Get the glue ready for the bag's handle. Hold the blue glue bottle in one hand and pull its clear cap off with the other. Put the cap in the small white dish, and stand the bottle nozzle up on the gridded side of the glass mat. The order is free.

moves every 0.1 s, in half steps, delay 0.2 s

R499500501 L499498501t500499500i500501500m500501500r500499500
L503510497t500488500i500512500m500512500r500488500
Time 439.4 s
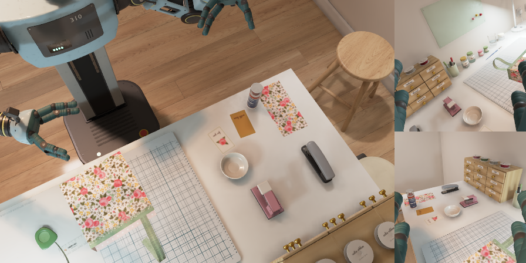C567 R419720344599511495495499400112t519434631i519566631m481566631r481434631e304755370 L520704416491511401407535512112t519566631i519434631m481434631r481566631e495767487

L510528490i500512500m500512500r500488500
L521554482t500489500i500511500m500511500r500489500
L534578475501498501500t500489500i500511500m500511500r500489500
L538586473508492506500t500489500i500511500m500511500r500489500
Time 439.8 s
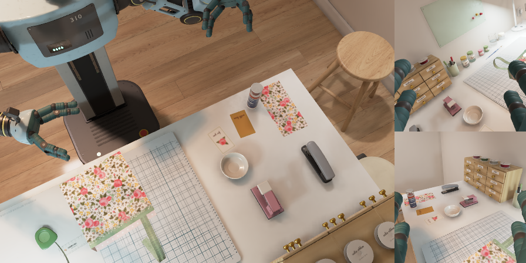C567 R419720344599511495495499400112t519434631i519566631m481566631r481434631e304755370 L521706416491511401407535512098t519557631i519442632m481442632r481558632e495768486

L537580478520484511500t500489500i500511500m500511500r500489500
L533570482530476516500t500491500i500511500m500511500r500489500
R497498503 L531562486534472517500t500496500i500506500m500506500r500494500
L530560487535470519500t500486498i500521497m500521497r500479497
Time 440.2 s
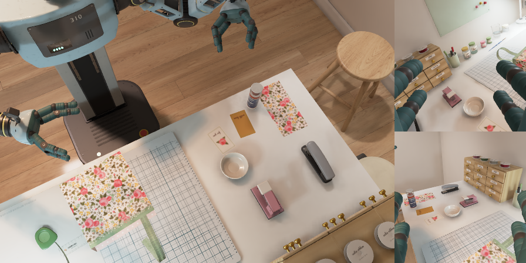C567 R419720344599511495495499400112t519434631i519566631m481566631r481434631e304755370 L527720411495515401406531510070t519542631i519456631m481456631r481544631e489772486

L533558490535470519500t500496499i500506499m500506499r500494499
L533558493535470521500t500487498i500520496m500520496r500480496
L534558495535470521500t500506501i500492501m500492501r500508501
L534558497535470521500i500491501m500491501r500509501
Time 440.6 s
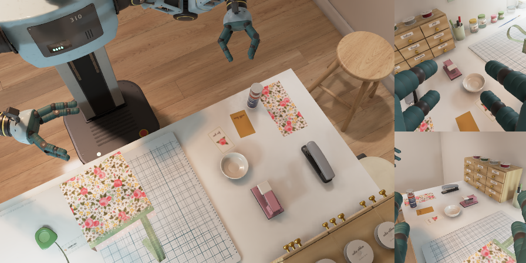C567 R419720344599511495495499400112t519434631i519566631m481566631r481434631e304755370 L532729409506532405402522501047t519532630i519470630m481470630r481530630e490770491

L535558499535470519500
L537558503535470519500
L537556503535470519500
L538556507535470519500
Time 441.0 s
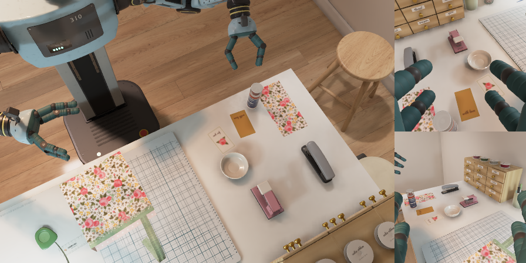C567 R419720344599511495495499400112t519434631i519566631m481566631r481434631e304755370 L539740408517553417401510487058t519538631i519463631m481463631r481537631e493765494

L538556507535470519500
L538556510535470519500
L535558510535470521500
L532558513534470520500
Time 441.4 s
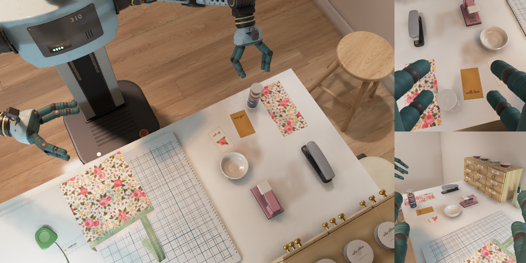C567 R419720344599511495495499400112t519434631i519566631m481566631r481434631e304755370 L544749409522568430403505474060t519538631i519462631m481462631r481538631e498759496

L530558513534470520500
L524554513532472516500e533450499
L517548511528476514500
L511540509523480511500
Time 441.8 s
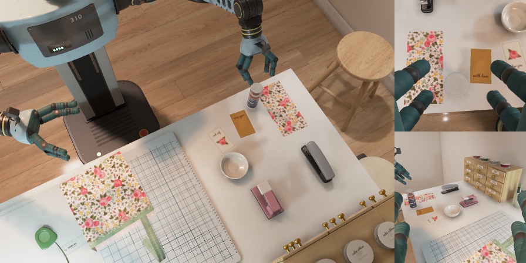C567 R419720344599511495495499400112t519434631i519566631m481566631r481434631e304755370 L551760411523583450409500458060t519538631i519462631m481462631r481538631e503752496

L506530506517486509500
L501520504511490506500
L500510503
hold
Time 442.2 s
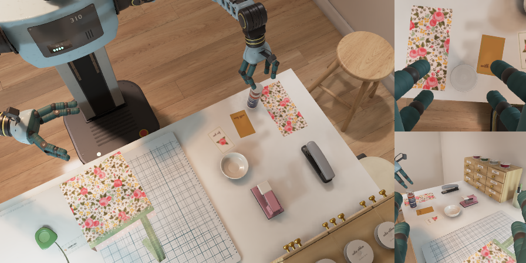C567 R419720344599511495495499400112t519434631i519566631m481566631r481434631e304755370 L553766412522590463415500448060t519538631i519462631m481462631r481538631e507746495

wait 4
L496498501
L496496501
hold
hold
hold
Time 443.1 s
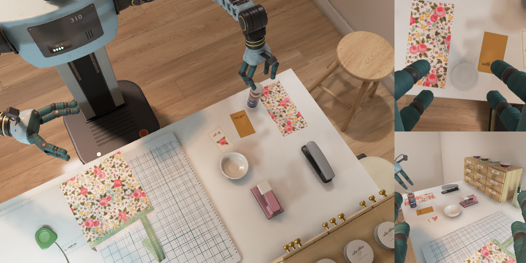C567 R419720344599511495495499400112t519434631i519566631m481566631r481434631e304755370 L553767413522591466415500447060t519538631i519462631m481462631r481538631e508745495

L497502500501502501500t500499500i500501500m500501500r500499500
L496518496507502504500t500495500i500505500m500505500r500495500
L494536491514502509500
L494552489520500511500t500495500i500505500m500505500r500495500
L494560491518500513500t500497499i500505499m500505499r500495499
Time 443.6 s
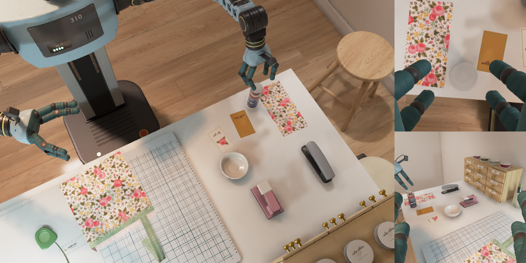C567 R419720344599511495495499400112t519434631i519566631m481566631r481434631e304755370 L552768412521592466415500447057t519537631i519463631m481463631r481537631e508744495

L496556496514500509500t500489498i500517497m500517497r500483497
L497544500t500495499i500507499m500507499r500493499
L499526501t500501501i500498501m500498501r500502501
Lt500505501
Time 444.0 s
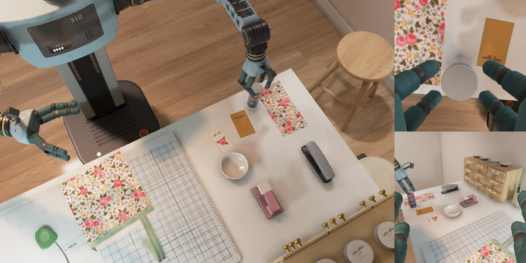C567 R419720344599511495495499400112t519434631i519566631m481566631r481434631e304755370 L552778411515596476415500447036t519527630i519475630m481475630r481525630e511739492

hold
hold
hold
Li500499500m500499500r500501500
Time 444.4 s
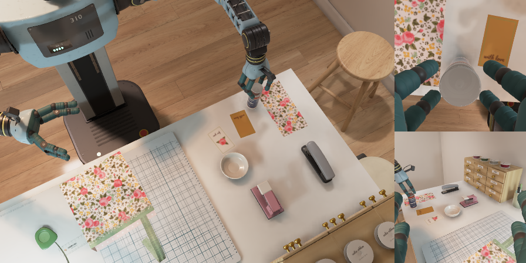C567 R419720344599511495495499400112t519434631i519566631m481566631r481434631e304755370 L552780411514596477415500448045t519531631i519470631m481470631r481530631e511739492

Rt500512500i500488500m500488500r500512500 Lt500488500i500512500m500512500r500488500
hold
Rt500511500i500489500m500489500r500511500 Lt500488500i500512500m500512500r500488500
Rt500510499i500490499m500490499r500510499 Lt500496499i500506498m500506498r500494498
Rt500510500i500490500m500490500r500510500 Lt500489496i500517493m500518493r500483493
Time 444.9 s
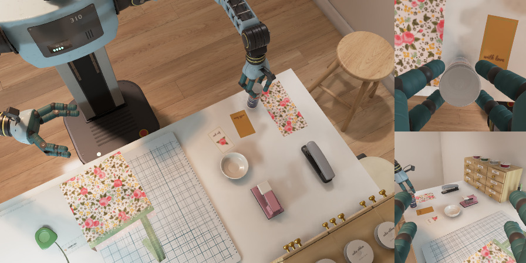C567 R419720344599511495495499400095t519445631i519556632m481556632r481444632e304755370 L552780411514596477415500448026t519521631i519479631m481479631r481521631e511739492

Rt500506501i500490501m500490501r500510501 Lt500483492i500527487m500528487r500473487
Rt500504500i500497500m500497500r500503500 Lt500483492i500526487m500528486r500472486
Rt500507500i500490500m500490500r500510500 Lm500526487r500473487
Rt500518498i500474497m500474497r500526497 Lt500486494i500524488
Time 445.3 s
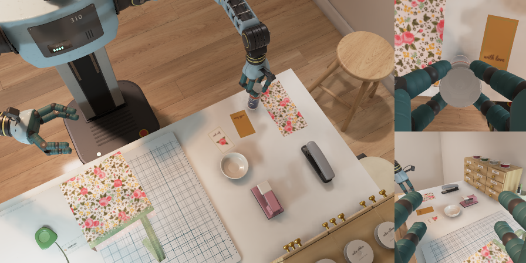C567 R419720344599511495495499400074t519455632i519545632m481545632r481455632e304755370 L552781411514596477415500448016t519516629i519484630m481483630r481518630e511739492

Rt500504500i500494500m500494500r500506500 Lm500526487
R504506501t500494500i500507500m500507500r500493500 L496488501
R517516503496500501500i500514500m500514500r500486500 L496470501
R534534506492502500500 L484450496497504500500
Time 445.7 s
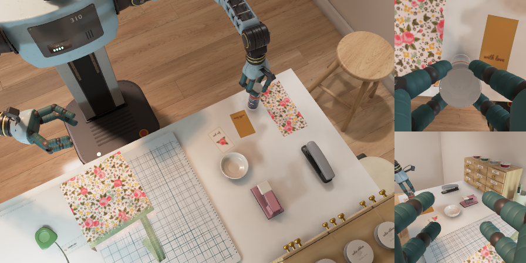C567 R419720344599511495495499400050t519465631i519531631m481531631r481469631e304755370 L552781411514596477415500448016t519516629i519484630m481483630r481518630e511739492

R552554513487504501500 L465434484494512500500
R566570522484504501500 L439436470489522500500t499485494i500526487m500528486r500472486e501494501
R575580533482504504500i500501500m500501500r500499500 L417450458484532498500t499482492i500530484m500531483r500468483e496508501
R578586541482504504500 L401468451480538497500t499480491i500533481m500534480r500465480e491520503
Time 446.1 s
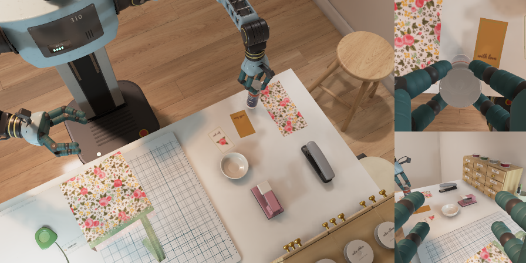C567 R425725345599511493494495400070t519457631i519543631m481543631r481457631e306756369 L549773409514596475413499450016t519516629i519484630m481483630r481518630e512738492

R577588550480504506500 L393480446477540497500t499479490i500534480m500536478r500464478e490526501
R575590556480504506500 L389488444476542498500
R573590557479504504500 L389492444477542500500
R572590561480504503500 L387496443477544500500
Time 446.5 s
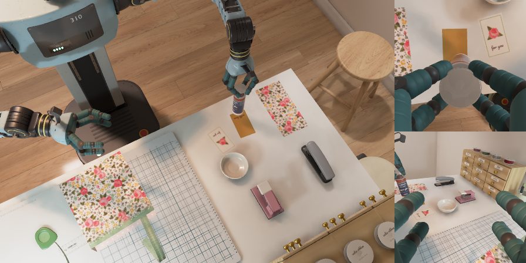C567 R438739350599512490492484402071t519456631i519544631m481544631r481456631e314764369 L534768401510592463405497468015t519516629i519484630m481483630r481517630e511740492

R570590563480506503500 L387498443477544500500
R569590564482506504500 L387498443476544498500
R569592564480506506500 L387498443476544498500
R568592560480504506500 L389498444476544498500
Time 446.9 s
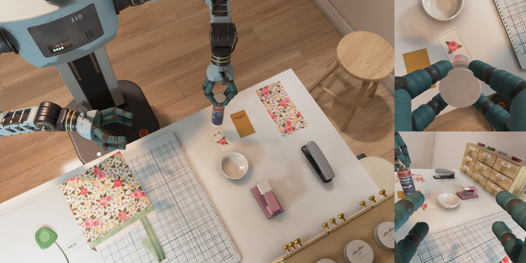C567 R450753359598512486489474404071t519456631i519544631m481544631r481456631e325776378 L517768392500588452400496492015t519516629i519484630m481483630r481517630e510743491

R563590556482504504500 L391498444477542500500
R556584548484504504500 L398498448477540500500
R549574538486502503500 L410496454480534500500
R541562527 L424498463483528500500
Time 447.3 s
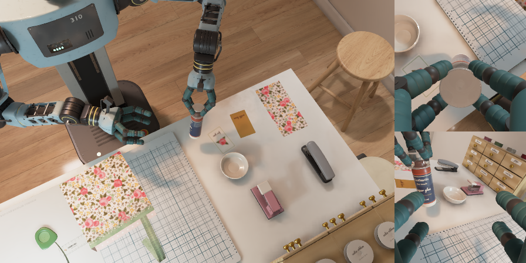C567 R459766367598513482488465407071t519456631i519544631m481544631r481456631e334784390 L502768384491582444401497512015t519516629i519484630m481483630r481517630e511745488

R531548517 L439496470486522500500
R520532509499500501500 L458498480492516500500
R508518503 L475498489494510500500
hold
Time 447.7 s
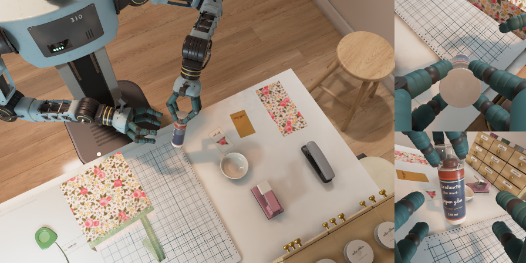C567 R468778372597513480487459410071t519456631i519544631m481544631r481456631e340786397 L488767377480576438405500530015t519516629i519484630m481484630r481517630e511749483

R499502501
hold
hold
hold
hold
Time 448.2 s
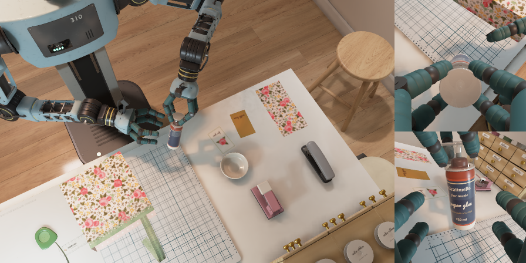C567 R468779372597514480488459410071t519456631i519544631m481544631r481456631e341786397 L486767376478575438406500533015t519516629i519484630m481484630r481517630e510751481

R496498501
hold
hold
R497498500
R497498500
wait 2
R510500496497500500500t500504500i500495500m500495500r500505500
R524504493496502501500
R541506488493502501500t500505500
R551510486494502503500t500505500i500495500m500495500r500505500 Li501533480m501535478r501464478
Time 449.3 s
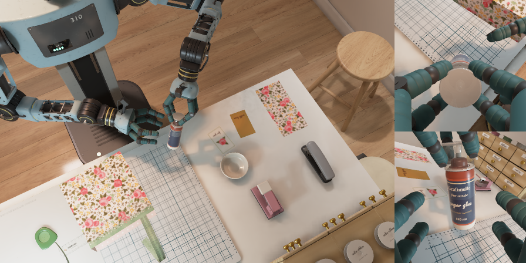C567 R468779372597514480488458410070t519457631i519543631m481543631r481457631e341786397 L486767376478575438406500533015t519516629i519484630m481484630r481517630e510751481

R551508486491500503500t500505500i500495500m500495500r500505500
R547506488t500507499i500489499m500489499r500511499 Li501533480m501535478r501464478
R537504492494500503500t500502500i500498500m500498500r500502500 Li501533480m501535478r501464478
R527504493 Lt499480491i501533480m501536477r501464477
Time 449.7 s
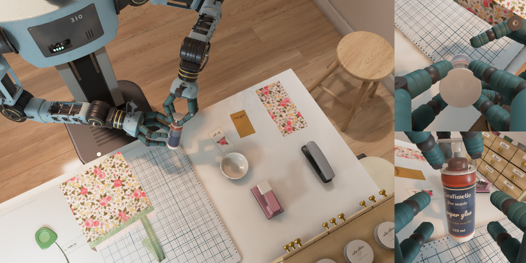C567 R476781370597514479487455412057t519463631i519537631m481537631r481463631e349787396 L486767376478575438406500533015t519516629i519484630m481483630r481517630e510751481

R516502496t500498500
R507500499
Li501533480m501535478r501464478
Li501533480m501535477r501464477
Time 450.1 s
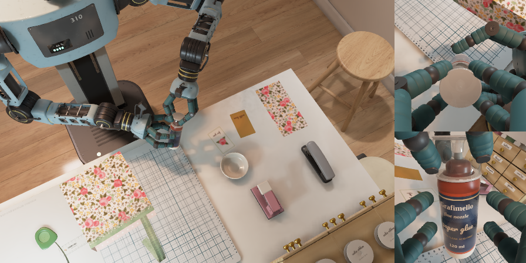C567 R482782369597515479488453413052t519466631i519534631m481534631r481466631e354786395 L486767376478575438406500533015t519516629i519484630m481484630r481517630e510751481

Li501533480m501535477r501464477
Li501533480m501535477r501464477
Rt500512500i500488500m500488500r500512500 Li501533480m501535478r501464477
Li501533480m501535478r501464477
Rt500512500i500488500m500488500r500512500 Li501533480m501535478r501464477
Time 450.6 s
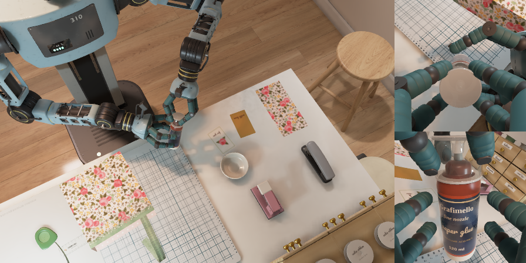C567 R482781368597515479488453413053t519465631i519535631m481535631r481465631e355786395 L486767376478575438406500533015t519516629i519484630m481484630r481517630e510751481

Rt500505499i500491498m500491498r500509498 Li501533480m501535477r501464477
Rt500514495i500477491m500477491r500523491 Li501533480m501535477r501464477
Rt500524490i500464482m500463482r500536482 Li501533480m501535477r501464477
Rt500526489i500463480m500462480r500538480 L499496501i501533480m501535478r501464477
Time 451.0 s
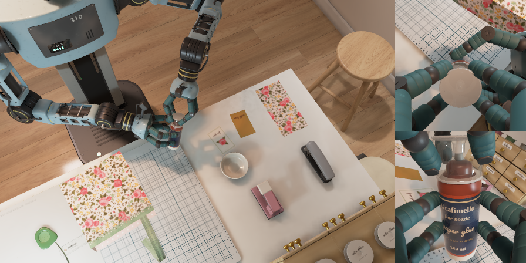C567 R482781369597515479488453413035t519474631i519525631m481526632r481475632e355786395 L486767376478575438406500533015t519516629i519484630m481484630r481517630e510751481

L500492503i501533480m501535478r501464477
L501484507i502533480m501535478r501464477
Rt500524490 L501476513i502533480m501535477r501464477
L503468517i502533480m502535477r501464477
L504464521i502533480m502535477r502464477
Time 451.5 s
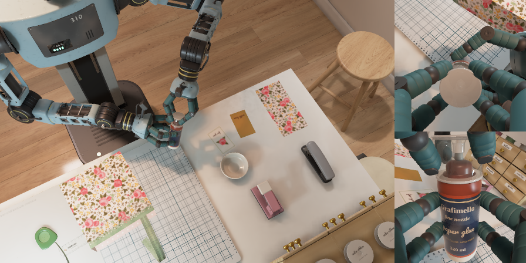C567 R482781369597515479488453413032t519476630i519524631m481524631r481476631e355786395 L486766376478575438406500533015t519516629i519484630m481484630r481517630e510750481

L504460521i502533480m502535477r502464477
L506458523i502533480m502535477r502464477
L503464520i502533480m502535477r502464477
L501476513i502533480m502535477r502464477
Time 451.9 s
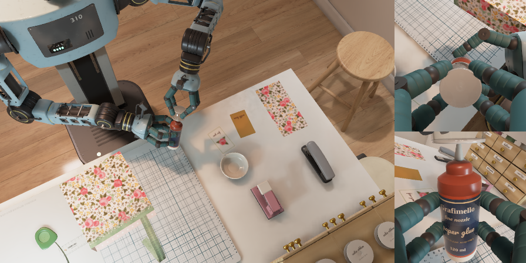C567 R482781368597515479488453413032t519476630i519524631m481524631r481476631e355786395 L487761379479575438405500533015t519516629i519484630m481484630r481517630e511748483

Li502533480m502535477r502464477
Li502533480m502535477r502464477
Li502533480m502535477r502464477
Li502533480m502535477r502464477
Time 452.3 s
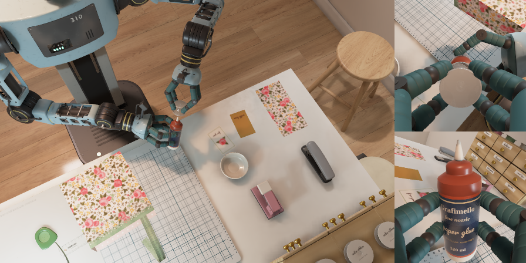C567 R482781368597515479488453413032t519476630i519524631m481524631r481476631e355786395 L488757381478575438406500533015t519516629i519484630m481484630r481517630e512746484

R497498500 L499498499i502533480m502535477r502464477
R494498497503502497500 L514496489i502533480m502535477r502464477
R492500494507506496500 L534494475500498500500i502533480m502535477r502464477
R489500489513508493500 L562496455506490500500i502533480m502535477r502464477
R485502484518512490500 L582502438511478500500i502533480m502535477r502463477
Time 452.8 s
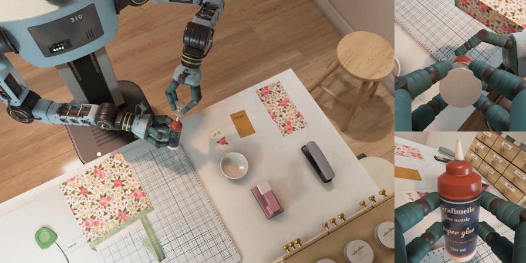C567 R482781368597515479488453413032t519476630i519524631m481524631r481476631e355786395 L489757381478575438406500533015t519516629i519484630m481484630r481517630e512746484

R482502479523514486500 L599512427517468500500i502533480m502535477r502463477
R479504476527516485500 L605526421521462499500i502533480m502535477r502463477
R478504477528518483500 L605540421523458497500i502533480m502535477r502463477
R478508477530518485500 L601554423523456497500i502533480m502535477r502463476
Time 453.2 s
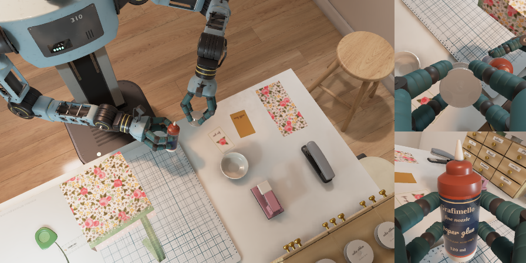C567 R480782366596512474481462410032t519476630i519524631m481524631r481476631e354787399 L501757372483578440403498525015t519516629i519484630m481484630r481517630e514746475

R479512479530520485500 L597568427524454496500i502533480m502535477r502463476
R480516480530518485500 L591582433524454496500i502533480m502535477r502463476
R483520483527518485500 L581594440524454496500i502533480m502535477r502463477
R486522486524516487500 L570600448523456497500i502533480m502535477r502463476
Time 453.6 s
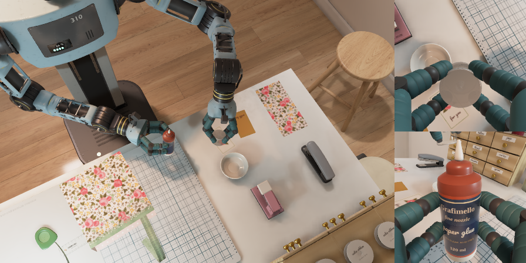C567 R477783362594509466468481407032t519476630i519524631m481524631r481476631e354787407 L520767359497587450400496499015t519516629i519484630m481484630r481517630e514748458

R489520491520514489500 L553598459520462497500i502533480m502535477r502463476
R493520496516510490500 L536592471517468497500i502533480m502535477r502463476
R494522497511508494500 L520576483510478496500i502533480m502535477r502463476
R496522499506504497500 L509558492i502533480m502535477r502463476
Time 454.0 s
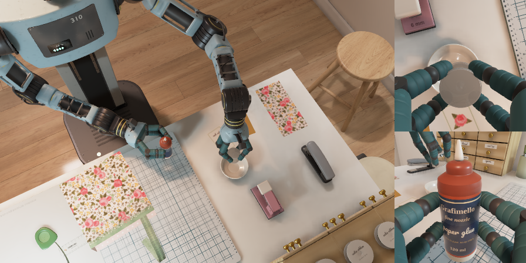C567 R475787359591507459460496409032t519476630i519524631m481524631r481476631e355787414 L531783350507592462403497477015t519516629i519484630m481484630r481517630e510750445

R496516499 L503536497i502533480m502535477r502463476
L500518500i502533480m502535477r502463476
Li502533480m502535477r502463476
Li502533480m502535477r502463476
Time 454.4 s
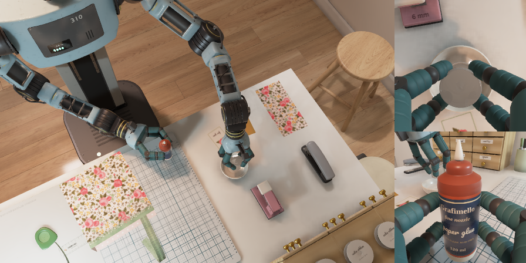C567 R474790359590507457457500410032t519476630i519524631m481524631r481476631e356787417 L533792349511593466405500470015t519516629i519484630m481484630r481517630e507752441

Li502533480m502535477r502463476
Li502533480m502535477r502463476
R499502501 L497508500i502533480m502535477r502463476
R499512501 L496524499i502533480m502535477r502463476
R499520501 L494538500i502533480m502535477r502463476
R499522501 L496544501i502533480m502535477r502463476
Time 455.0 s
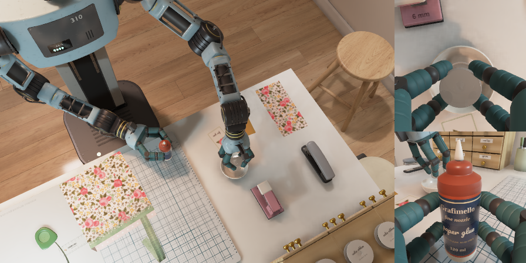C567 R474791358590507457457500410032t519476630i519524631m481524631r481476631e356787416 L533793349511593465405500469015t519516629i519484630m481484630r481517630e507752441

R497522503 L496542501t498481491i502533480m502536477r502463476
R497516503 L497534500501498499500i502533480m502536477r502463476
R497512503 L497524500i502533480m502536477r502463476
R497506500 Li503533481m502536477r502463477
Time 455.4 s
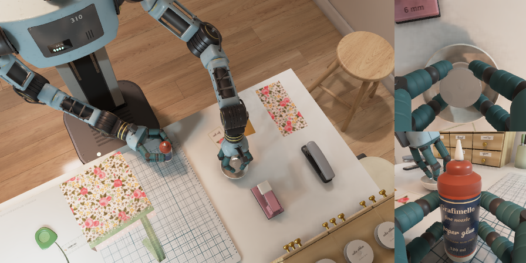C567 R474794358590507457457500410032t519476630i519524631m481524631r481476631e356787416 L533799349511593466405500469015t519516629i519485630m481484630r481517630e506754441

R497502500 L497504503500500500500i503533481m502536477r502463477
Li503533481m502536477r502463477
Li503533481m502536477r502464477
Li503533481m502536477r502463477
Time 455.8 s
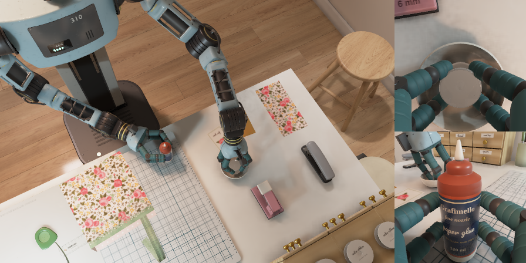C567 R474796359590507457457500410032t519476630i519524631m481524631r481476631e356787416 L533802348512593466405500469015t519516629i519485630m481484630r481517630e505755440

Rt500518493i500471487m500471487r500529487 Lt499485494i502526487m502528484r502471484
Rt500506498i500490497m500489497r500511497 Lt500495498i501509496m501510496r501489496
Rt500499500i500501500m500501500r500499500 Lt500501500i500499500m500499500r500501500
Rt500497500i500503500m500503500r500497500 L497500500t500503500i500497500m500497500r500503500
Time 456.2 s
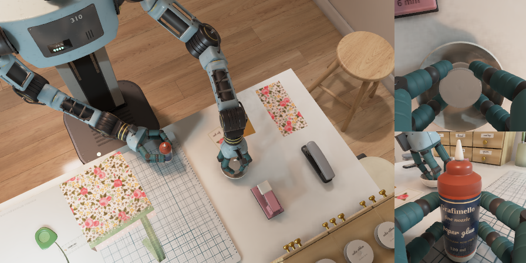C567 R474796359590507457457500410033t519475630i519524631m481524631r481476631e356787416 L533802349511593466405500469016t519516629i519484630m481483630r481517630e505755441

Rt500495500i500505500m500505500r500495500 Lt500503500i500497500m500497500r500503500
Rt500483501i500517500m500517500r500483500
Rt500485501 Lt500502500m500498500r500502500
Rt500490501i500511500m500511500r500489500 Li500499500r500502500
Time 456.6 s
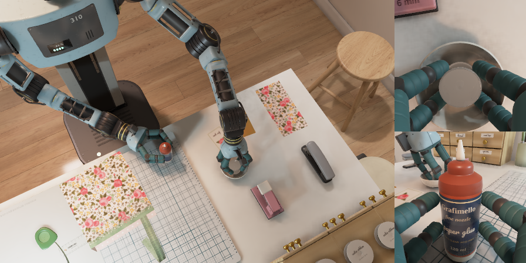C567 R474796359590507457457500410042t519471630i519529631m481529631r481471631e356787416 L533803348511593466405500469023t519520629i519481630m481480630r481520630e505755441

L499498501
Lt500499500
R496496501 L499496501r500503500
R490486504 L497484503m500498500
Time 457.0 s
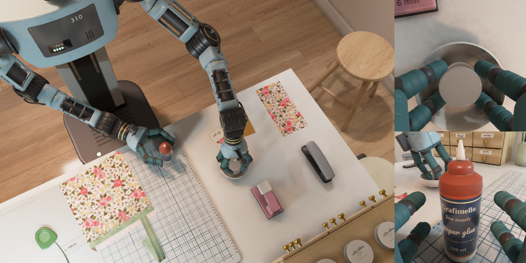C567 R474796359590507457457500410068t519458631i519542631m481542631r481458631e356787416 L533803348511593466405500469026t519521630i519480630m481479630r481521630e505755440

R479472510501500499500 L497466506
R462454518 L493442513496500499500m500499500r500501500
R446442525 L490424521492500497500t500502501i500498501m500499501r500500501e522484534
R436434529 L487416532484500496500t500503501i500497501m500498501r500500501
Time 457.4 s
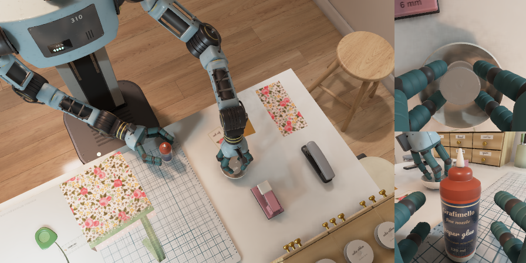C567 R473794359590507457457500410068t519458631i519542631m481542631r481458631e355787416 L533801349511593466405500469025t519520630i519479630m481478630r481523630e505755441

R432434531 L486416540480502494500t500503501r500501501
R433442529 L484426541479502493500i500498500
R440450525e448494521 L484436538480502494500t500502500i500498500
R452462520e456494512 L487452532484500496500m500499500
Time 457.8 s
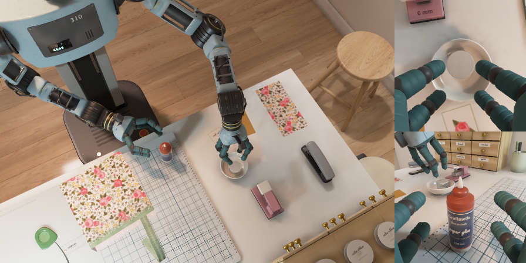C567 R463784364590507458457500410068t519458631i519542631m481542631r481458631e347786422 L532787354514590458405500469030t519523631i519477631m481476631r481524631e509753449

R465472515e467496507 L489464525489500497500t500501500
R477484511e482496507 L493478516493500499500
Re490498504 L496488510
R494496503
